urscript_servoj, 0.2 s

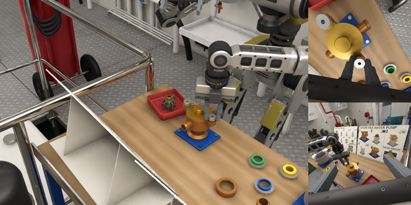R joints 40 36 -15 142 -128 78 24, 423 -97 339, 73 61 -29, 64 -77 -1, 110. L joints 82 32 -81 77 -98 93 -95, 531 179 114, 0 0 -100, -66 75 0, 24. Torso joints 392. Base. Camera 1190 721 777, -50 -63 -59, -78 63 -1
servoj([0.6959, 0.6267, -0.2705, 2.4839, -2.2340, 1.3592, 0.4224]) # right
rq_move(0) # right
servoj([1.4287, 0.5657, -1.4160, 1.3455, -1.7052, 1.6147, -1.6565]) # left
rq_move(199) # left
set_torso([0.392])
set_base([0.000, 0.000, 0.0000])

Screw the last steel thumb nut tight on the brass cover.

servoj([0.6971, 0.6259, -0.2719, 2.4828, -2.2346, 1.3596, 0.4225]) # right
servoj([1.4377, 0.5664, -1.4342, 1.3423, -1.6963, 1.6057, -2.1464]) # left
rq_move(254) # left
set_base([0.000, 0.000, 0.0001])
